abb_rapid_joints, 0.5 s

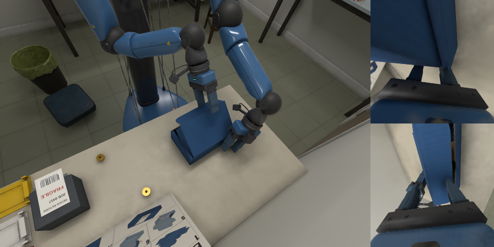R joints -36 8 108 -18 -87 -60, 520 18 956, 57 3 -82, -82 -3 -57, 66. L joints -6 40 37 28 -70 -24, 660 56 826, 10 -46 -88, 40 83 -38, 40. Torso joints 720. Base. Camera 773 -260 1453, -40 30 -87, 51 86 6
T_ROB_R: MoveAbsJ [-35.8,8.2,108.5,-17.9,-86.9,-60.5], vmax, fine, tool0;
T_ROB_R: g_MoveTo 66.2;
T_ROB_L: MoveAbsJ [-5.9,39.9,37.3,28.1,-70.3,-24.3], vmax, fine, tool0;
T_ROB_L: g_MoveTo 40.0;
Set_torso [720.0];
Set_base [0.0,0.0,0.0];

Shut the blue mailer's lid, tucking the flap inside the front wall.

T_ROB_R: MoveAbsJ [-34.2,9.7,102.8,-17.2,-82.5,-60.6], vmax, fine, tool0;
T_ROB_L: MoveAbsJ [-5.9,40.6,35.4,28.5,-69.1,-25.2], vmax, fine, tool0;
T_ROB_L: g_MoveTo 40.6;
Set_base [-0.1,0.0,0.0];
